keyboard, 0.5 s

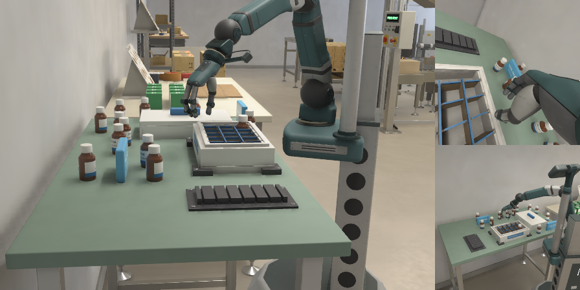R -40 261 1341, 1 100 0, -72 0 -69, 37, tips 15 21 124, 22 73 125, 4 73 125. Base. Camera 393, 0 26 97, 100 -2 0

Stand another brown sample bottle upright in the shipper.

> a95 f6 s65 e1
